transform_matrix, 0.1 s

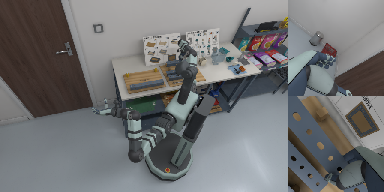R 303 -613 919, -50 43 -75, 58 -47 -66, 6, tips 12 26 104, 15 44 104, 4 46 104, -10 42 101. L 463 394 1182, 93 -38 -5, -34 -88 33, 81, tips 13 10 103, 18 -89 104, 3 -89 105, -11 -90 102. Base. Camera -112 813 2081, 32 -55 -77, -83 -55 4
right matrix: 0.638 0.582 -0.504 0.303 0.770 -0.471 0.431 -0.613 0.013 -0.663 -0.748 0.919; gripper: 0.006; thumb: 0.012 0.026 0.104; index: 0.015 0.044 0.104; middle: 0.004 0.046 0.104; ring: -0.010 0.042 0.101
left matrix: 0.167 -0.341 0.925 0.463 0.293 -0.879 -0.377 0.394 0.941 0.334 -0.047 1.182; gripper: 0.081; thumb: 0.013 0.010 0.103; index: 0.018 -0.089 0.104; middle: 0.003 -0.089 0.105; ring: -0.011 -0.090 0.102
base: 0.000 0.000 0.000

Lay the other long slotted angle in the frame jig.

right matrix: 0.542 0.632 -0.553 0.309 0.840 -0.398 0.369 -0.596 0.013 -0.665 -0.747 0.948; gripper: 0.000; thumb: 0.015 0.057 0.089; index: 0.016 0.032 0.099; middle: 0.004 0.041 0.102; ring: -0.010 0.039 0.100
left matrix: 0.167 -0.341 0.925 0.463 0.296 -0.878 -0.377 0.394 0.941 0.337 -0.045 1.182
